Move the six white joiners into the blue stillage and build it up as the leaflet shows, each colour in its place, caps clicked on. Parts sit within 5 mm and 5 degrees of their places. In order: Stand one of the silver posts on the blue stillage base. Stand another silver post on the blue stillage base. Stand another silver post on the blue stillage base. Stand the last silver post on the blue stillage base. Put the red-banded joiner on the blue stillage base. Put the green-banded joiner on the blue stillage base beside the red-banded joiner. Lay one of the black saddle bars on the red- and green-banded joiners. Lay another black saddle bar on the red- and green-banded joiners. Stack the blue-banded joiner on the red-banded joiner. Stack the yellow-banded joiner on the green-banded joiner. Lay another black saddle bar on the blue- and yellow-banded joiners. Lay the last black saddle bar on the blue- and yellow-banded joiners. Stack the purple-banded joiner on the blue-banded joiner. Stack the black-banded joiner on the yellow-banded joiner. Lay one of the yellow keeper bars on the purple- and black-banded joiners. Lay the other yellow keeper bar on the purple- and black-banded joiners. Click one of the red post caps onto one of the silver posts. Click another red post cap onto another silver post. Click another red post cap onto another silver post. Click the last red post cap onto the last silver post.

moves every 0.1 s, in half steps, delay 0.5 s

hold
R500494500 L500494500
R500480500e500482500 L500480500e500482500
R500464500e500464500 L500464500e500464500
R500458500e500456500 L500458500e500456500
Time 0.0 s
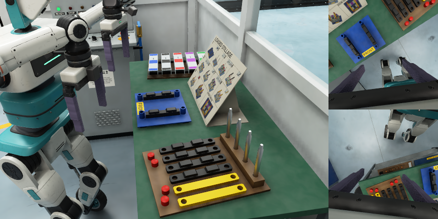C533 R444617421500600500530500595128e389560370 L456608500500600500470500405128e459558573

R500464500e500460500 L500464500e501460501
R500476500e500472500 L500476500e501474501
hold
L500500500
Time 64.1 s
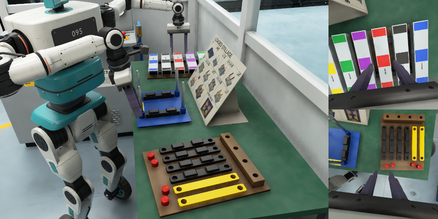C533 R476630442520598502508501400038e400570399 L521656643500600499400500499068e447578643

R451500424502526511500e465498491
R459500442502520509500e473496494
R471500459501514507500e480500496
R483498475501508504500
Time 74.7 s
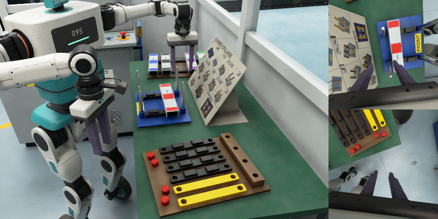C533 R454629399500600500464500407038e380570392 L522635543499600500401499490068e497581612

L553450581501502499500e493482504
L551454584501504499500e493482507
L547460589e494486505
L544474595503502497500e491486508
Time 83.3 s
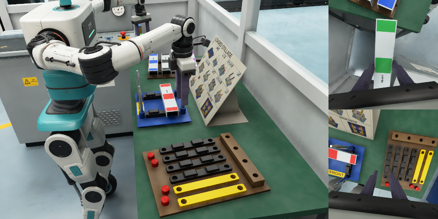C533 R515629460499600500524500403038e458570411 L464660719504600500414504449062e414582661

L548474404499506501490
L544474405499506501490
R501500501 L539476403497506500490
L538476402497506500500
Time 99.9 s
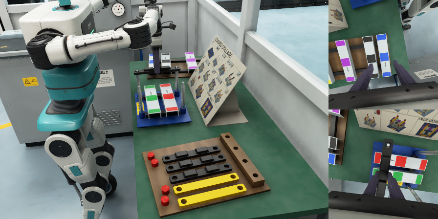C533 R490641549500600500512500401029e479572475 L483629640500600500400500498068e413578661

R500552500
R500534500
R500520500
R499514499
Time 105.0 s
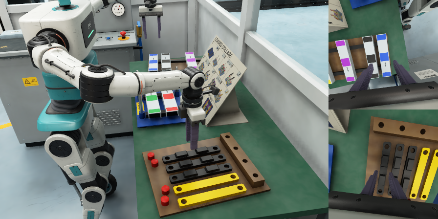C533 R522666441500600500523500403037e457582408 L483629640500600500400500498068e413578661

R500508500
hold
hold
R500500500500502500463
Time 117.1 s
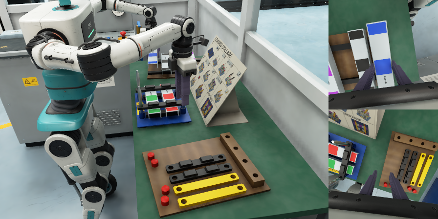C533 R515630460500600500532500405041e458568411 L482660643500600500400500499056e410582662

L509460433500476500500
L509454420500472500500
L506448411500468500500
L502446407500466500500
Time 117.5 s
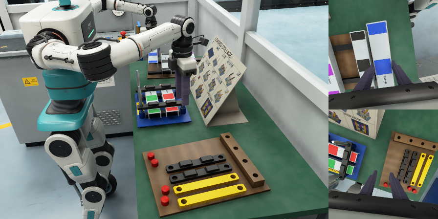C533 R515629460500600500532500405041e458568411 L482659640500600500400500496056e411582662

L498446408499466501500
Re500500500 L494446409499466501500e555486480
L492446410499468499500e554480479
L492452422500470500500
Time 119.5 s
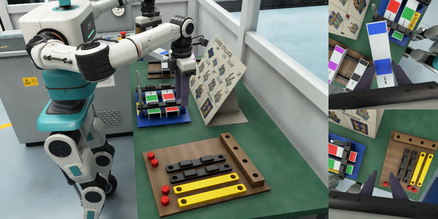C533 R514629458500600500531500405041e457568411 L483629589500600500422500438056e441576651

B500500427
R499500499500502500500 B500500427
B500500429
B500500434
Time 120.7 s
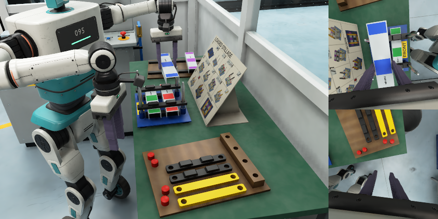C533 R462629403500600500477500403041e390568392 L503629531500600500401500486056e499576607

hold
L500512506
L499528511500498500500
L498544510
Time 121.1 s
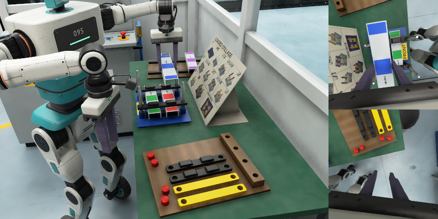C533 R459629402500600500475500403041e385568392 L503629529500600500401500489056e502576603

L497556503
L500574500
L501582499
L500572500
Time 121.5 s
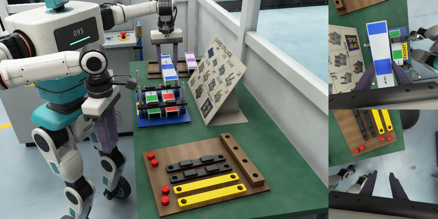C533 R459629402500600500475500403041e385568392 L503631530500600500401500489056e502577603

L499554501
L500536500
L500522500
L500514500
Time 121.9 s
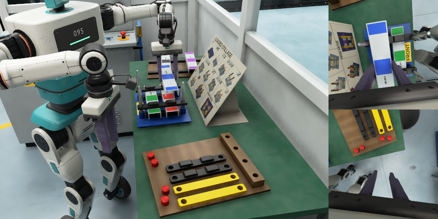C533 R459629402500600500475500403041e385568392 L503646530500600500401500488056e501581605

L500510500
hold
hold
hold
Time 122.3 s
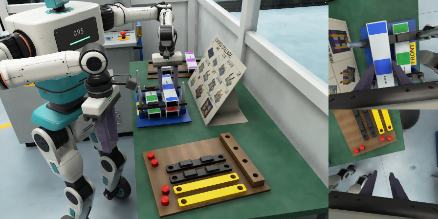C533 R459629402500600500475500403041e385568392 L503657530500600500401500488056e500586605

L500500500500500500512
hold
hold
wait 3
L500490500
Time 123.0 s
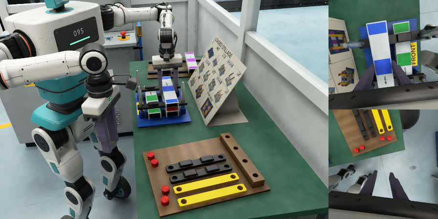C533 R459629402500600500475500403041e385568392 L503659530500600500401500488056e500586605

L500474500
L507454505500500500507e498478507
L519438510500500497500
L540434521
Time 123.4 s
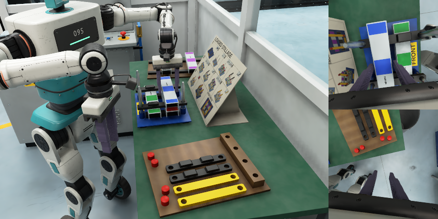C533 R459629402500600500475500403041e385568392 L503659530500600500401500488068e500586605

L562438530502502496500
L574440541502502493500
L577442547502502493500
L575442548502502493500
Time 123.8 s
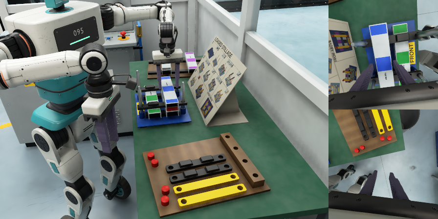C533 R459629402500600500475500403041e385568392 L504651531500600500401500488068e500584606

L575444551500502492500
L573446555500502492500
L572448559502502493500
L569448562502502493500
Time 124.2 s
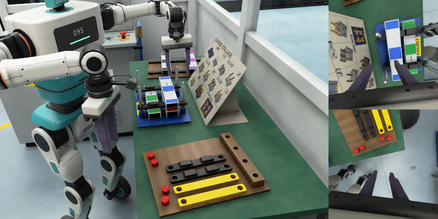C533 R459629402500600500475500403041e385568392 L518637538504600500401504489075e498580610

L566448565500502492500
L566450567502502490500
L564454572503502492500
L562462576502500493500
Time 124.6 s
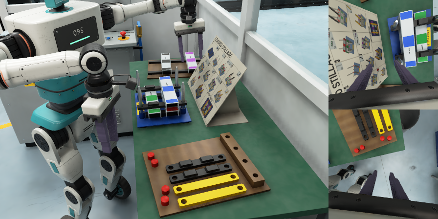C533 R459629402500600500475500403041e385568392 L534625550509600500401509491075e495577614

L560476583500500492500
L559484587502502490500
L556488590502502490500e489494512
L553488592500502492500e491494511
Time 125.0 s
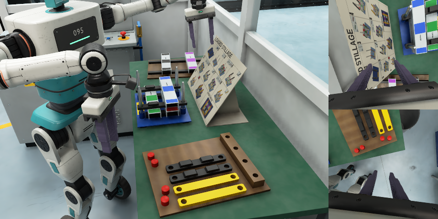C533 R459629402500600500475500403041e385568392 L548614564514599501401514493075e493576617

L550488595500502492500e490496509
L543502593502502490500
L539522589502502490500
L532546581502500493500
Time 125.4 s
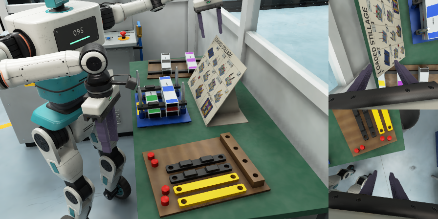C533 R459629402500600500475500403041e385568392 L561609583519598501402519494075e491575619

L526568571503500495500
L519582563503502495500
L516584560500502494500
L515582562499500493500
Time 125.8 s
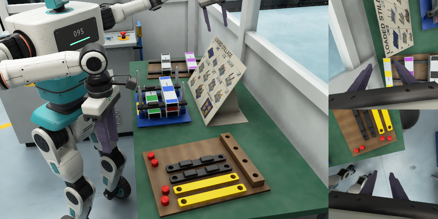C533 R459629402500600500475500403041e385568392 L571608603525597500403525496075e489574621

L512584562500500494500
L511584560500500494500
L509584561
L508576560499502496500
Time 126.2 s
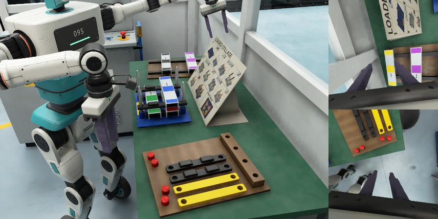C533 R459629402500600500475500403041e385568392 L576623618528596501404528497075e485578625

L507566550500502494500
L503552540
L501538528
L502522517
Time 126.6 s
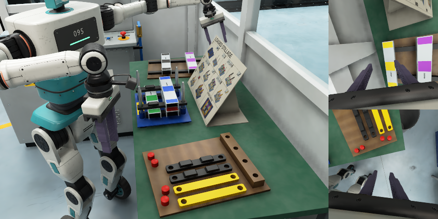C533 R459629402500600500475500403041e385568392 L579642632531595501405531498075e482580628

L501508507
hold
L500500500
hold
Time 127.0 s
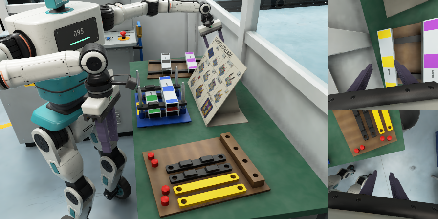C533 R459629402500600500475500403041e385568392 L580655642534594500406534498075e484582626

hold
L500514500
L501528499
L501544499
L501552499
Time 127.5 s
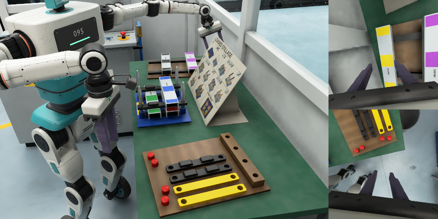C533 R459629402500600500475500403041e385568392 L580657644534594501406534498075e485583625

L500548500
L500540500
L500528500
L500518500e505500493
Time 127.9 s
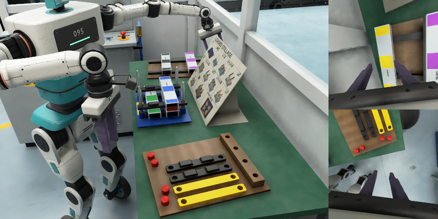C533 R459629402500600500475500403041e385568392 L580661644534594501406534498075e485584625

hold
hold
hold
L500500500500502500460
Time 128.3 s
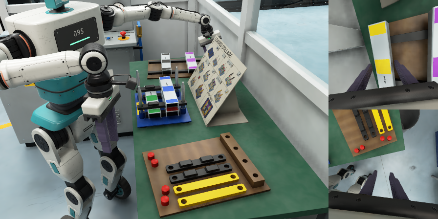C533 R459629402500600500475500403041e385568392 L580671644534594501406534498075e488588622

L500500500500502500460
L500500500500500500460
L500500500500500500460
L500500500500500500490
L500500500500500500490
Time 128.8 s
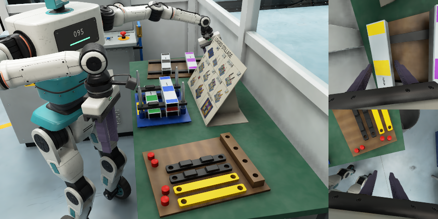C533 R459629402500600500475500403041e385569392 L580673644534594501406534498075e489588621

L500496500500500500490
L500488500
L500474500
L499460499
L499452499
L500452500
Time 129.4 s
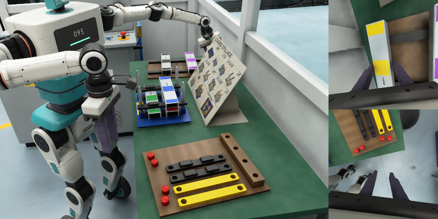C533 R459629402500600500475500403041e385569392 L580673644534594500406534499061e489588621

L501464501
L500484500
L500496500
hold
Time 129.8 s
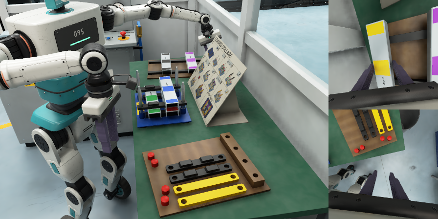C533 R459629402500600500475500403041e385569392 L580668643534594501406534499061e487586623

hold
L503482489
L507466475
L509450462
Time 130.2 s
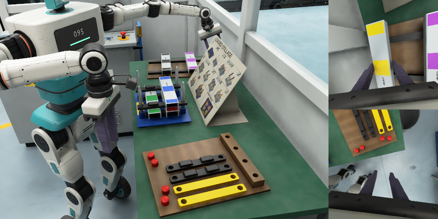C533 R459629402500600500475500403041e385569392 L580661644534594500406534499061e486584625

L513438454500502500500
L513426445
L513418437499504499500
L512416436
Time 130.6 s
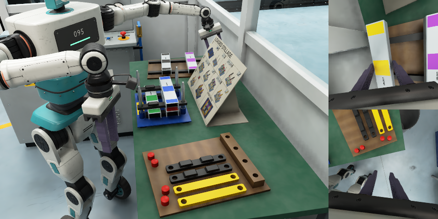C533 R459629402500600500475500403041e385569392 L581659642534594500406534499061e485584625

L512416436500502500500
L511416434500504500500
L508416434
L505416434500502500500e524474473
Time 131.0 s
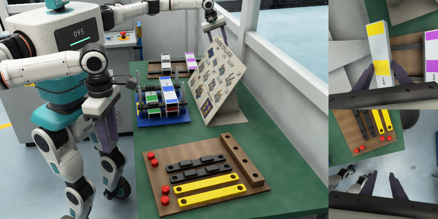C533 R459629402500600500475500403041e385569392 L583645631534594500406534500061e485581625

L505418431500504500500e526468469
L503428425
L500440419500504500500
L498462408500504500500
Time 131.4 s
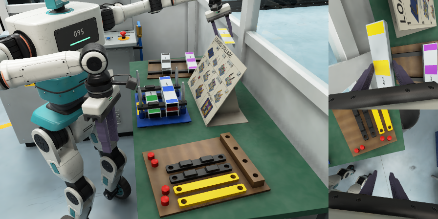C533 R459629402500600500475500403041e385569392 L586626617535594499406535503061e488578622

L494482398500506500500
L490496393
L486498394497506500500
L479498395497506500500
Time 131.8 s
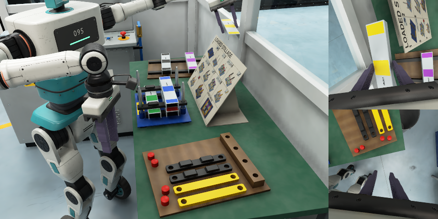C533 R459629402500600500475500403041e385568392 L587610602534594499406534504061e493573616

L475498397500506500500e513492475
L470498398500506500500
L468498398499506501500
L462500400499504501500
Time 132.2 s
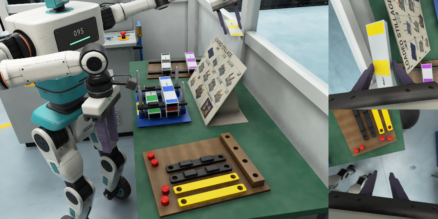C533 R459629402500600500475500403041e385568392 L585606579534594498406534508061e498571609

L457500404500506500500
L453498405500506500500e510492469
L449500406499506501500e512490465
L446500409499506501500e512492462
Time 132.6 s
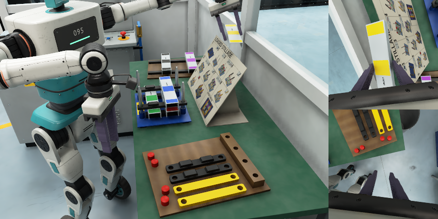C533 R459629402500600500475500403041e385568392 L580606557535594496407535512061e501570604

L440502412500506500500e511494464
L435500416500506500500e511496461
L431502420500506500500e509496462
L429510424499506501500e508496464
